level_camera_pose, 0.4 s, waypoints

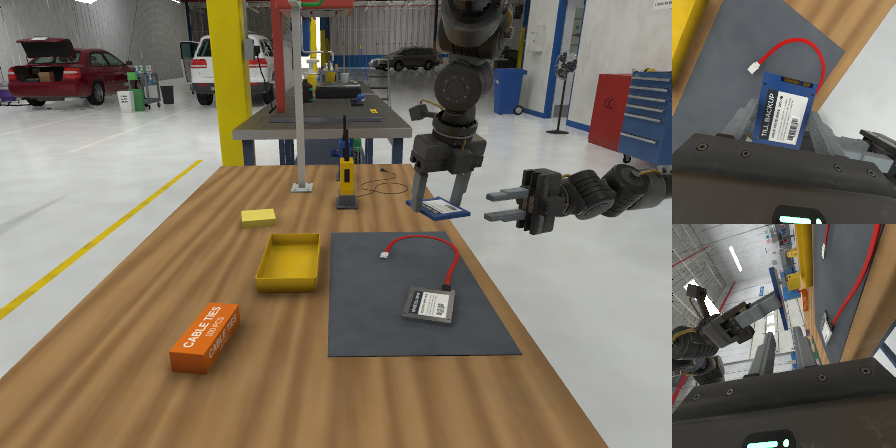R 275 253 770, -94 0 -33, 0 100 0, 25. L 174 242 772, -9 96 25, 94 0 34, 69. Camera 362, 0 34 94, 100 1 0
R569563442406500467500600500025 L543560443491596525594500534069

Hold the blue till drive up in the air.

R568563442406500467500600500025 L544560443491597525594500533059
